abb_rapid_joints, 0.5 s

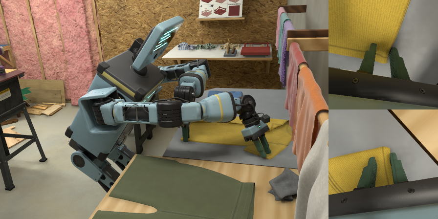R joints 135 20 -104 63 74 -75 75, 746 -199 857, 45 -23 -86, -46 -89 -1, 26. L joints 138 -7 -94 89 103 -85 99, 403 -128 854, 1 0 -100, 5 -100 0, 26. Torso joints 275. Base. Camera 754 -1351 1512, -32 87 -38, 95 32 -7
T_ROB_R: MoveAbsJ [134.7,19.5,-103.8,63.2,73.7,-75.1,74.9], vmax, fine, tool0;
T_ROB_R: g_MoveTo 26.0;
T_ROB_L: MoveAbsJ [138.1,-7.3,-93.6,89.4,102.6,-85.0,98.9], vmax, fine, tool0;
T_ROB_L: g_MoveTo 25.9;
Set_torso [275.0];
Set_base [0.0,0.0,0.0];

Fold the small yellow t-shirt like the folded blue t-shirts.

T_ROB_R: MoveAbsJ [134.2,18.6,-103.7,61.6,74.0,-75.1,74.1], vmax, fine, tool0;
T_ROB_R: g_MoveTo 14.1;
T_ROB_L: MoveAbsJ [137.8,-6.8,-93.8,90.0,102.2,-84.6,98.9], vmax, fine, tool0;
T_ROB_L: g_MoveTo 14.0;
Set_base [0.0,0.1,0.0];
